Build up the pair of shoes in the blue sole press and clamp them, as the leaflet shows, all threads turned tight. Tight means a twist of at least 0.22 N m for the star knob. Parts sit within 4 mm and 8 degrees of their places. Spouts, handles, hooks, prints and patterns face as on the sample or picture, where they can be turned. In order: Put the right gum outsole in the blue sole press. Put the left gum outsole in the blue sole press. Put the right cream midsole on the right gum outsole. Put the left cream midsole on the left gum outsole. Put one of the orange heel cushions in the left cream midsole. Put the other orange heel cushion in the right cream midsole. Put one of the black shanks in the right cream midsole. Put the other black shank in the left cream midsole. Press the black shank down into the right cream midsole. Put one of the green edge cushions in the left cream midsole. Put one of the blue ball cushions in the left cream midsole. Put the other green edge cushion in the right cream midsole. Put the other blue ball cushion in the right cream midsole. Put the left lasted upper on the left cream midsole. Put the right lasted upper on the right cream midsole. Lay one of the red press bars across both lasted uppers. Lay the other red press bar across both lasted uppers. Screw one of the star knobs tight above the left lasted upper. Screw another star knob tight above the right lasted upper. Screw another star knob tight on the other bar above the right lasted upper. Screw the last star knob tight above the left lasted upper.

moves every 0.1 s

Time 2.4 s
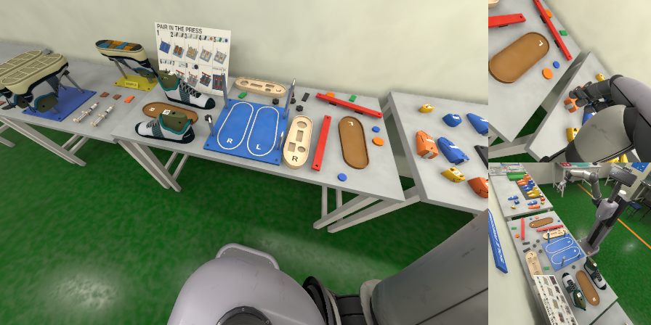C558 R633570285500600500528500596081t513490603i518589604m503590605r489590602e557511259 E516558

R499499500
E490505
E469517
E445529
E436534
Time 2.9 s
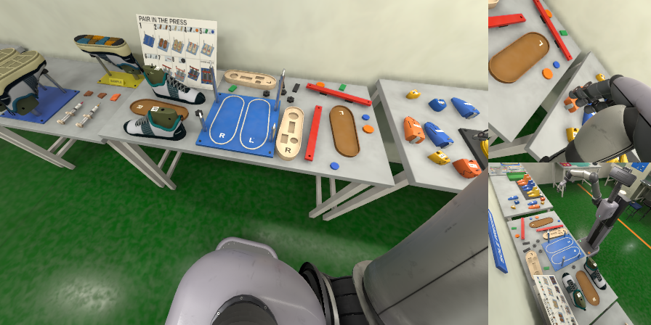C561 R627569298500600500519500598081t513490603i518589604m503590605r489590602e554510265 E510561

E449527
hold
hold
hold
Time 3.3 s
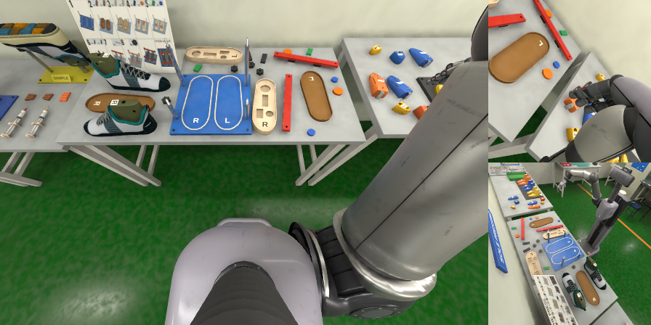C566 R614567321500600500502500600081t513490603i518589604m503590605r489590602e548509275 E500566

hold
hold
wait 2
R499495500e500496500
R499488500e500489500
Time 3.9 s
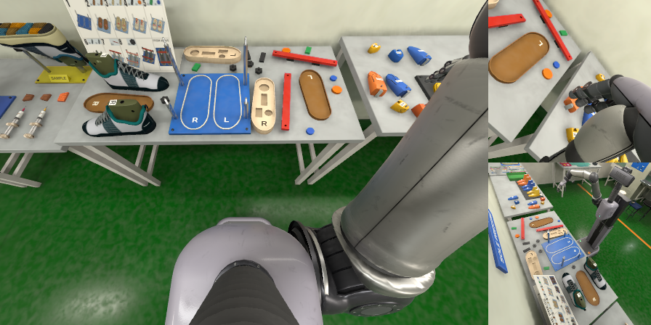C566 R614567321500600500501500600081t513490603i518589604m503590605r489590602e547509275 E500566

R499478499e500480500
R498471499e500474499
R498467499e500472499
R499469500e500472499
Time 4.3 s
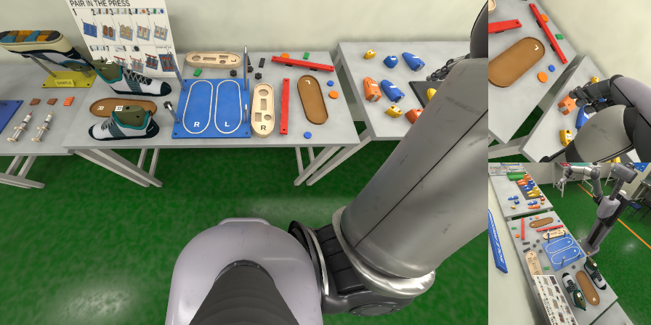C566 R613566321500600500501500600081t513490603i518589604m503590605r489590602e547510275 E500566

R499473500e501473500
R499482500e501477501
hold
hold
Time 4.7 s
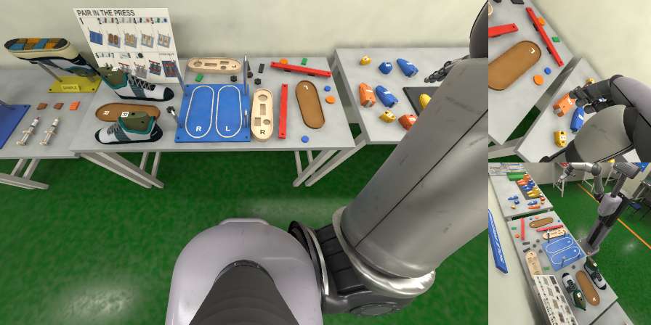C566 R613568321500600500501500600081t513490603i518589604m503590605r489590602e547509275 E500566

hold
hold
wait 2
R497500500499500500500
R494505503497501501500e499500501
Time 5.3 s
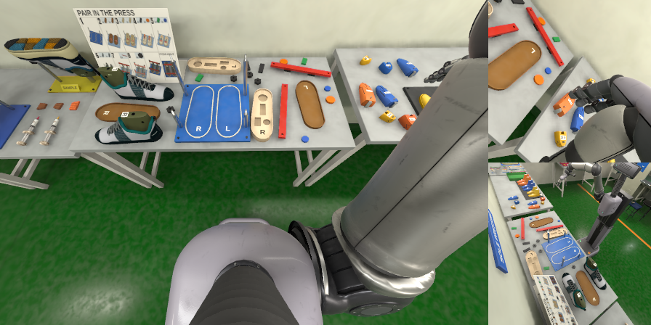C566 R613568321500600499501501600081t513490603i518589604m503590605r489590602e547509276 E500566

R487512507493503503500e498500501
R479520511489505505500e497500501
R471527515485507505500e495500501
R463532519483508503500e493500502
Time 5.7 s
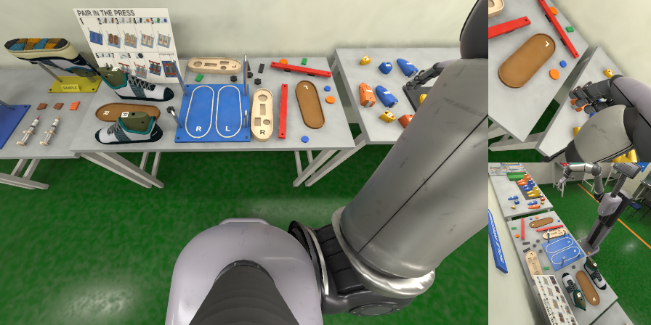C566 R606575325494599486507514599081t513490603i518589604m503590605r489590602e546509276 E500566

R457534523482508500500e491500502
R451534527484508497500e490501502
R446532531487507493500e489501501
R440528536493505491500e488500500
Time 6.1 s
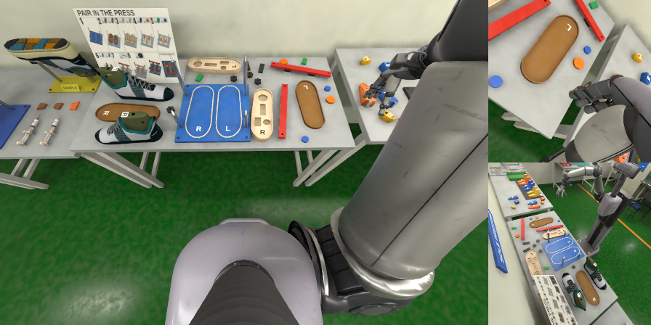C566 R590587334496595468517532593081t513490603i518589604m503590605r489590602e543509277 E500566

R433523541499503489500e487500500
R426517544506500490500e486499499
R418511544511497492500e487499498
R413505542515494496500e487499497
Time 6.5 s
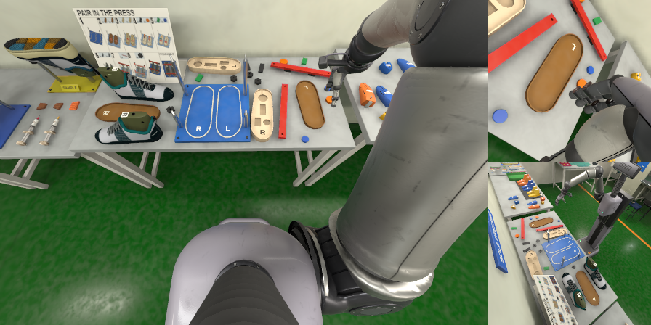C566 R566593349507596474519524595081t513490603i518589604m503590605r489590602e538509277 E500566

R410501537518493500500e488499497
R411497530518491504500e490499497
R417495521516491507500e492498497
R429494514513491507500e494499498
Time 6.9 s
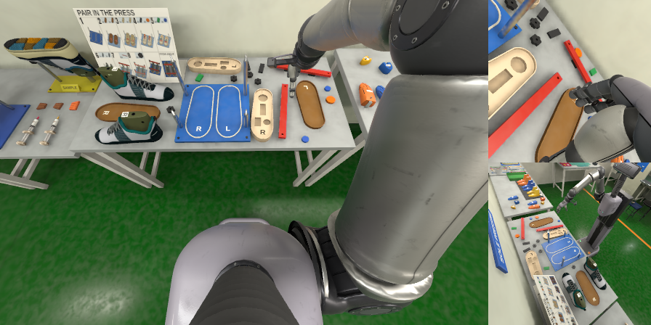C566 R533592361504600496508504600081t513490603i518589604m503590605r489590602e533509276 E500566

R446495508509493507500e496499498
R465496503506496505500e498500499
R482497501e500500499
Re501500499
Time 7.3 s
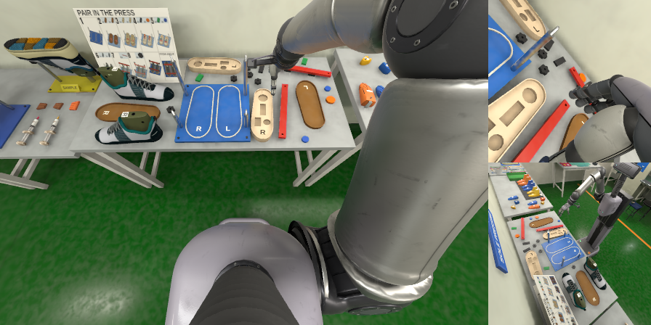C566 R524591362500600501504499600081t513490603i518589604m503590605r489590602e533509275 E500566

hold
R500500499
hold
hold
B502504500
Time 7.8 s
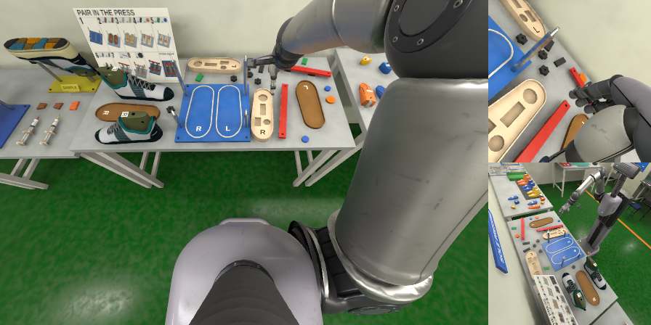C566 R524591362500600501504499600081t513490603i518589604m503590605r489590602e533509275 E500566

B505510500
B509517500
B512524500
B515532500
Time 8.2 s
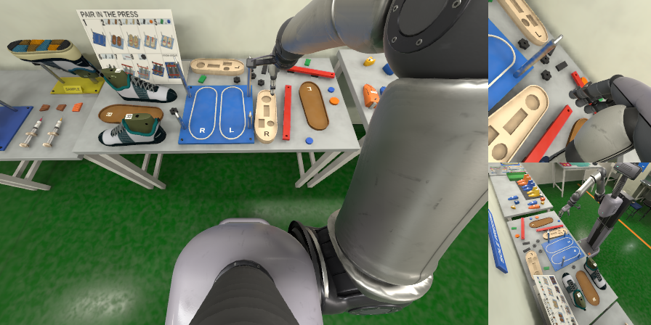C566 R524591362500600501504499600081t513490603i518589604m503590605r489590602e532509276 E500566

B518539500
B522544501
B525549501
B527554501
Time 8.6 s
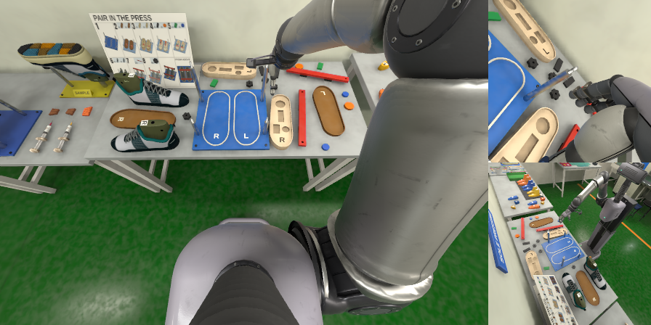C566 R524591362500600501504499600081t513490603i518589604m503590605r489590602e529509277 E500566

B528558500
B530561500
B532564500
B533566501
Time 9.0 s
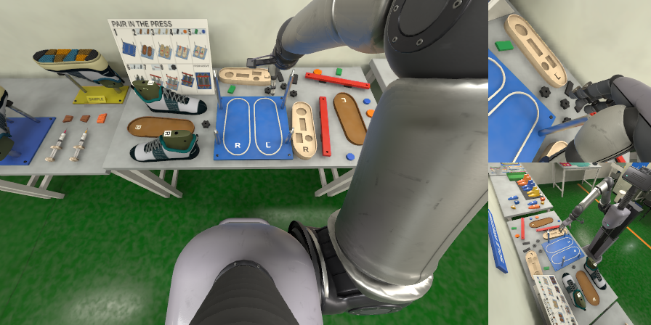C566 R524591362500600501504499600081t513490603i518589604m503590605r489590602e532509276 E500566

B533567501
B533567501
B532567500
B532566500
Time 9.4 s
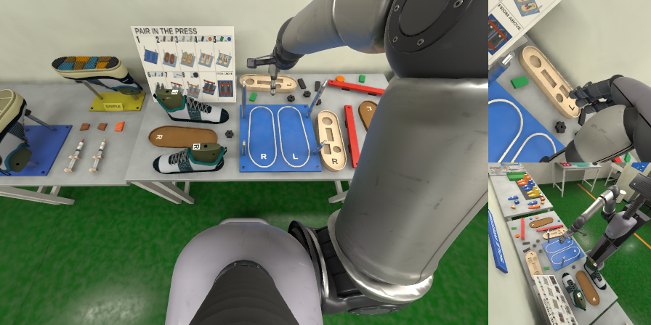C566 R524591362500600501504499600081t513490603i518589604m503590605r489590602e533509275 E500566

B531563500
B530560501
B527556501
R501499499 B525552501
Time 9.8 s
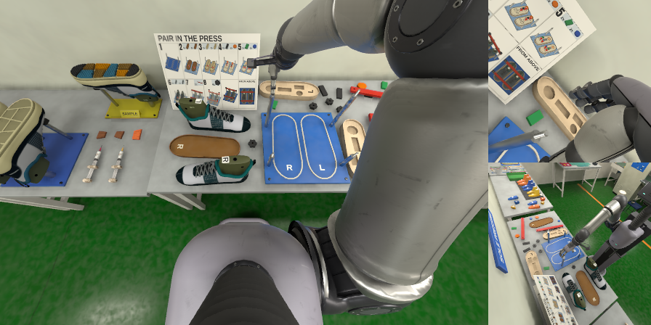C566 R524591362500600501504499600081t513490603i518589604m503590605r489590602e533509275 E500566

B523546500
B521540500
B517534500
B514528500
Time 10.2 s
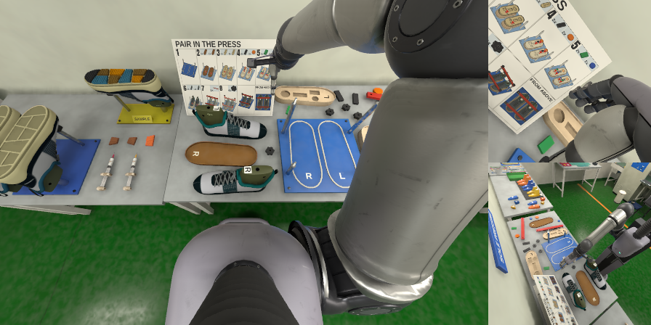C566 R525591362500600501504499600081t513490603i518589604m503590605r489590602e533509275 E500566

B510521500
B507514500
B503507501
hold
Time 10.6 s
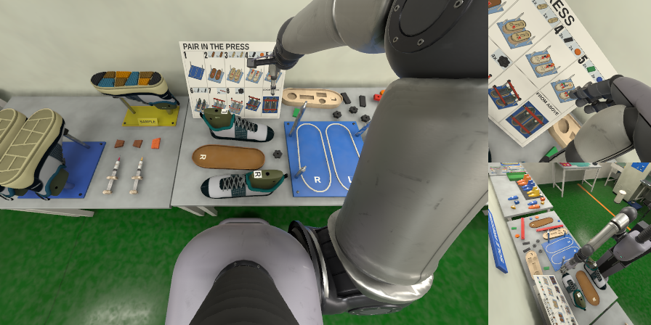C566 R525591362500600501504499600081t513490603i518589604m503590605r489590602e533508275 E500566

hold
hold
hold
hold
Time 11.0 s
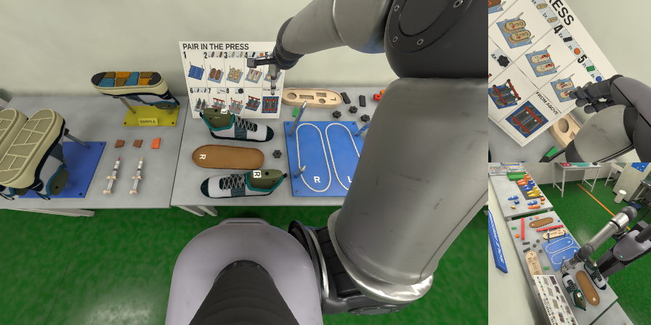C566 R524591362500600501504499600081t513490603i518589604m503590605r489590602e533509276 E500566

hold
Re509500501
Re517500503
Re523501504
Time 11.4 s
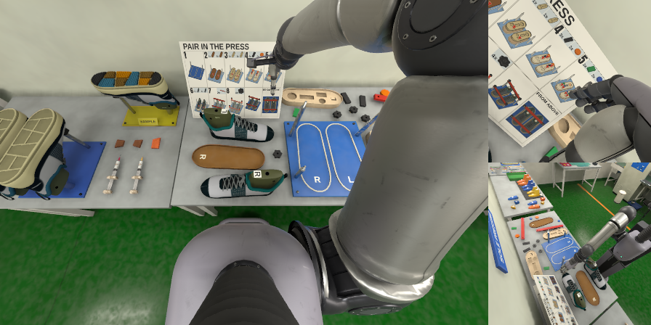C566 R524591362500600501504499600081t513490603i518589604m503590605r489590602e535508276 E500566

Re525502504
Re528503505
Re531505506
Re535508507
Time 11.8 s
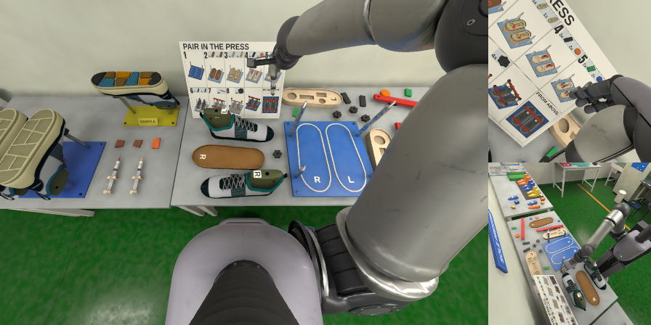C566 R524591362500600501504499600081t513490603i518589604m503590605r489590602e544509277 E500566

Re538512508
Re541516509
Re543521511
Re544526512
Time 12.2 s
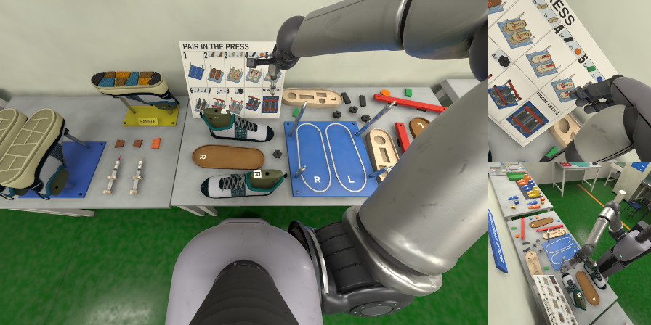C566 R524591362500600501504499600081t513490603i518589604m503590605r489590602e562516281 E500566

R496501496e537525511
R483507485e517514507
R468515471e494500503
R454523460501501500500e476490502
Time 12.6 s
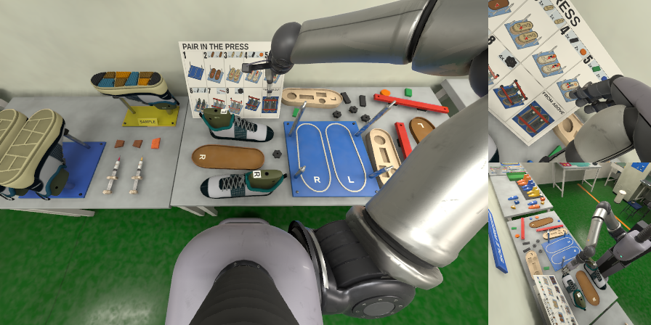C566 R520594358500600501504499600081t513490603i518589604m503590605r489590602e565520283 E500566

R448528454e466489504
R448533453
R450537454
R452542455
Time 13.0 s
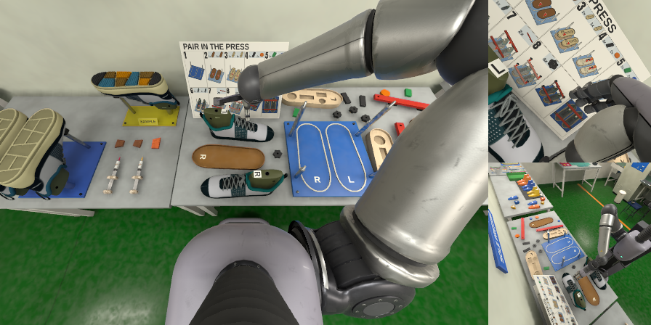C566 R503604344500600502505498600081t513490603i518589604m503590605r489590602e553517285 E500566

R454547458500501500500
R457552462e450522523
R463557468
R473559476e463539528
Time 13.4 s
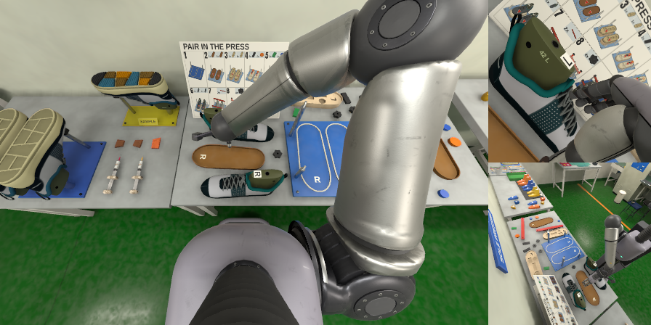C566 R488622330501600502506498600081t513490603i518589604m503590605r489590602e536523292 E500566

R483553485e474540525
R492535492500500501500
hold
hold
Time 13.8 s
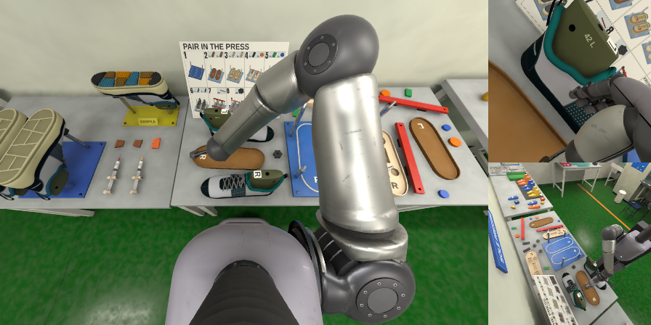C566 R484636326500600502506498600081t513490603i518589604m503590605r489590602e529533298 E500566

hold
hold
hold
Rr500497501
Ri501500500m501500500r500480500
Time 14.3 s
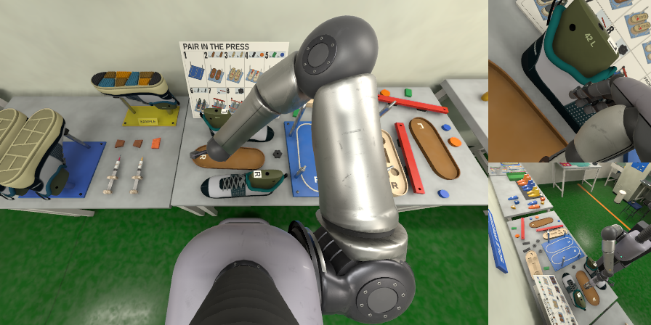C566 R484636327500600502506498600081t513490603i518589604m503590605r489589602e529533299 E500566

Ri502500500r501451484
Rm502500500r502449462
Rr502467457
Rr501491472
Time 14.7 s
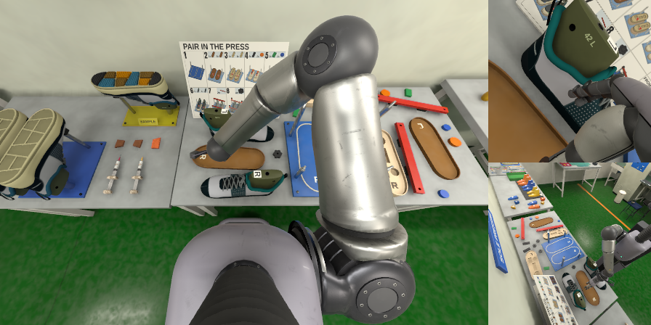C566 R484636327500600502506498600081t513490603i520589604m505590605r491534569e529533299 E500566

Rr501499489
Rr500500495
R500504499t500505501i500492501m500495500r500500496
R500517499
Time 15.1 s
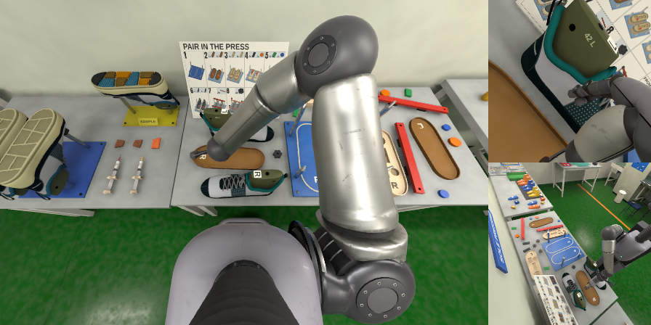C566 R484636327500600502506498600081t513490604i520587605m505589605r492533557e529533299 E500566

R500532499501500500500i500493501m500495500
R500540499t500506500i500497500m500495500
R500540500m500495500
R500533500t500507501i500497500m500497500e499533512
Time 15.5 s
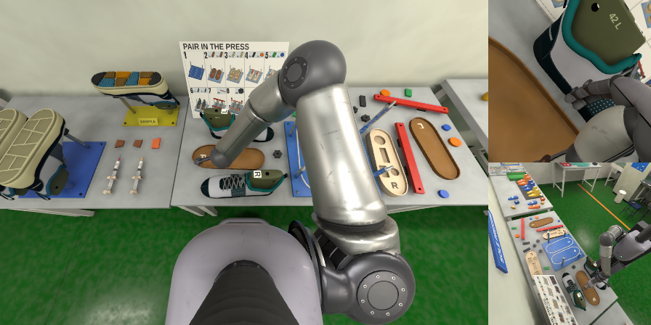C566 R484648326500600503506497600070t513498604i520579605m505582605r491533556e525542302 E500566

R500526500t500501500i501500500m500498500e507531512
R500519500i500501500
R500513500
R500507500
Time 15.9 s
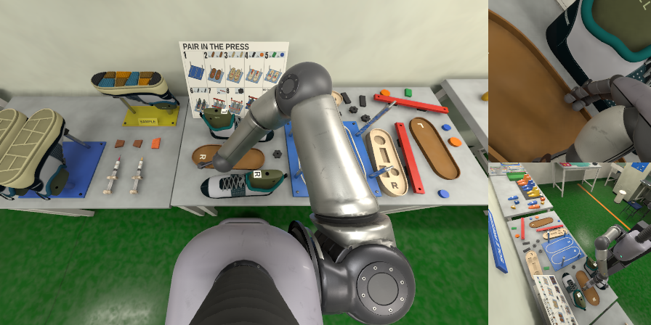C566 R484655327500600503506497600068t513499604i520579606m505580605r491533556e526551306 E500566

hold
hold
R500503499t500494500i500506500m500506500
Rt500489498i500507499m500510500
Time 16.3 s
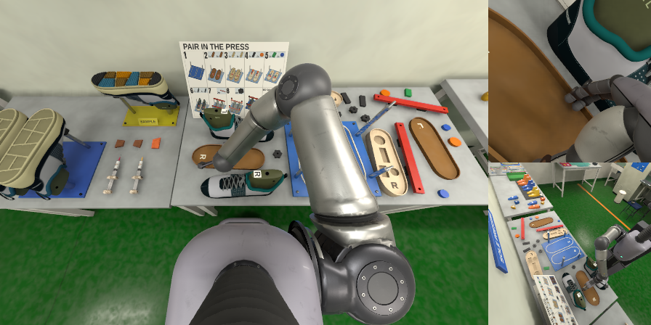C566 R484656327500600503506497600070t512498605i520582606m505581605r491533556e527552306 E500566

Rt500487497i500507499
Rt501488496i500505499m500508500
R500503499t501488496i500505499m500509500
Rt501488495i501506498m500510499
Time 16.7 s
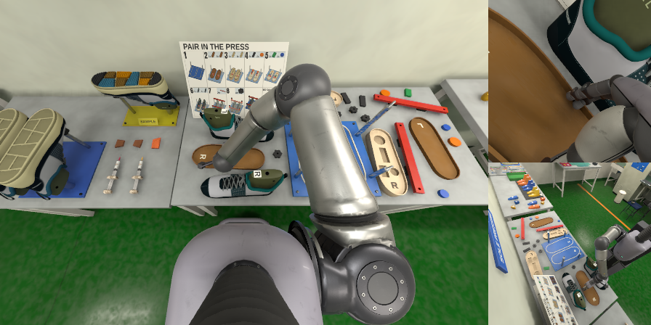C566 R484656327500600504506497600077t512495604i520585606m505583606r491533556e526552306 E500566

Rt501488496i501507498m500511499
Rt503488496i501508497m500512498
Rt502488496i501508497m500513497
Rt501487496i501509497m500514497
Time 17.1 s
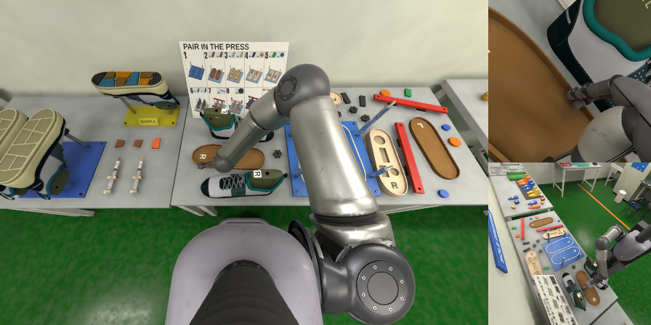C566 R484656327500600504506496600077t512496604i520585606m505584606r491533556e526552306 E500566

R500498500t503486495i501510496m500515496
R500491500t501486495m500516497
R500480500t504485494i501510496m500516496
R499468499t501483493m499516496
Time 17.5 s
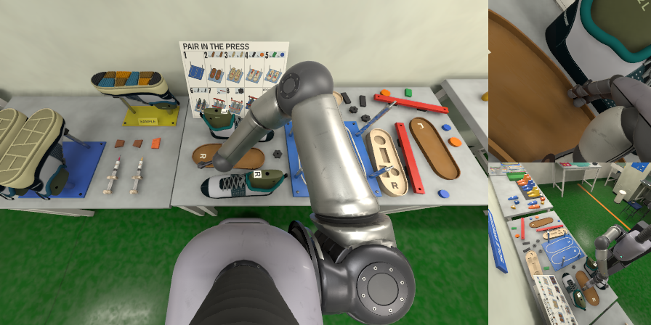C566 R484653327500600503506497600077t513498604i520588604m506587606r491533556e527550305 E500566

R499455499t500482493i500508496
R500445499t501480493m499515496
R500438500m499516496
R500435499500498500500t500479492i500506498m499516495
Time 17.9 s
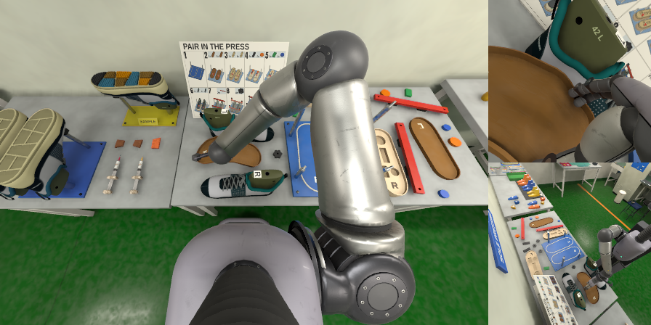C566 R484637327500600503506497600078t513498604i520589603m505587606r491533556e532536301 E500566

R500434499500497500500t501478491i500505498m499517495
R500433499500495500500t498478491i500503500e529460473
R501433499500494500500t502476490i500502500m499518495e532465472
R502434498500493500500t501476490i500501500e535470472
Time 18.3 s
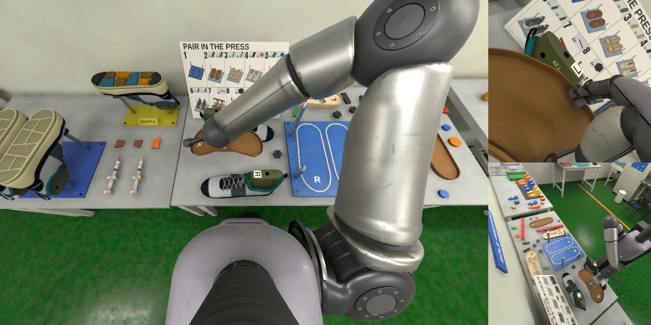C566 R484614327500600503501497600077t511497604i520588605m505587606r491533556e541522292 E500566

R505434498500491500500t503475489i500502499m499519494e538475471
R507435497500489500500t502474489e541481471
R513436496500486500500t501474488i500502499m500521494e547487471
R518438494500483500500t498474487i501502499m500523493e552494472
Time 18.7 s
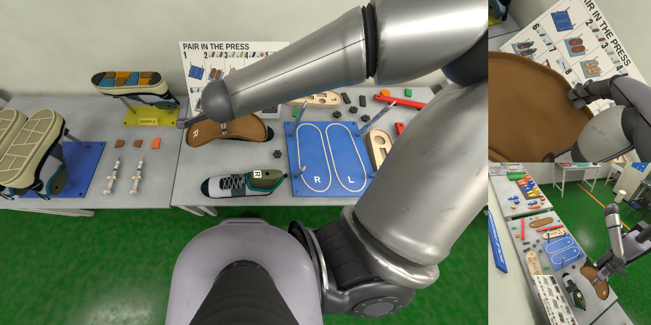C566 R487592326499600503489497599077t511495605i519586605m505585606r491533556e555514282 E500566

R526444493500480500500t502473486i501501499e558503473
R531451491500478499500t504473486i501500500m500526492e560513475
R537462490500477499500t505472485i500498501m500527491
R540470489500477499500t504471485i500497502m499528491
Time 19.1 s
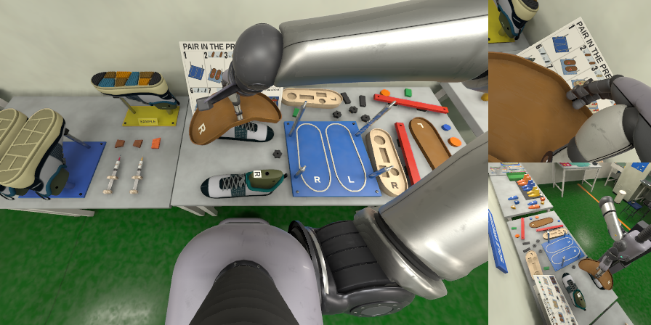C566 R496574323498600503465497594077t510495604i520585605m506584606r491533556e575517272 E500566

R542478488500477500500t503470484i499500500m499529490
R544483487500477500500i500504499m499530489
R544489487500478499500t504469483i500505498m499531488
R541493488500480499500m499532488
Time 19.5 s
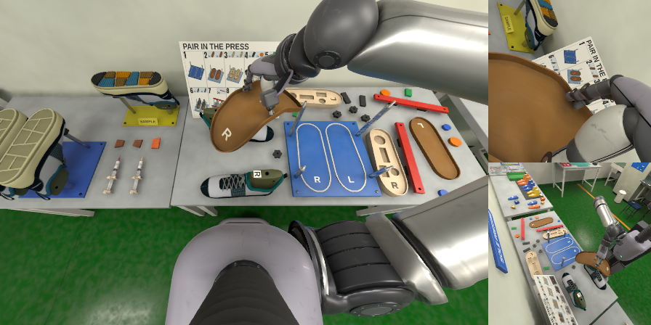C566 R513568318497600502439496579077t510495604i519584606m505584606r491533556e596533262 E500566

R527497492500486499500i501506498m499533487
R513498496i501507498m499534487
R502499499t504468483i501508497m499535486
Rt505468483m499535486
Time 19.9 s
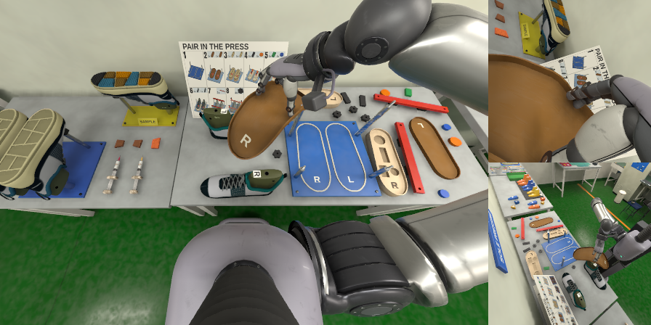C566 R519567317498600502432497573077t511496605i520587605m505586606r491533556e598536260 E500566

Ri501508497m499535485
Rt505467483m499535485
hold
Rm499534485
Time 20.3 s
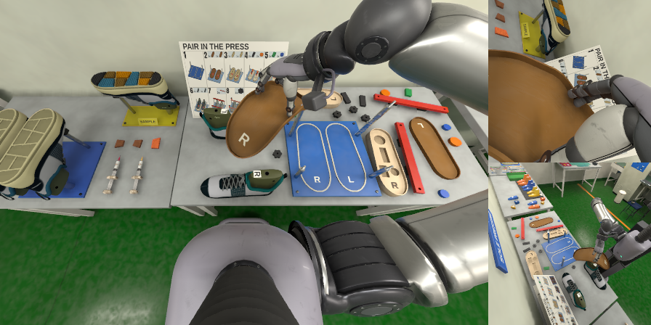C566 R519567317498600502432497573078t512498605i520589604m506588606r491533556e598536260 E500566

R498498500t505465483i501506498
hold
Rt505465482
Rt505464482
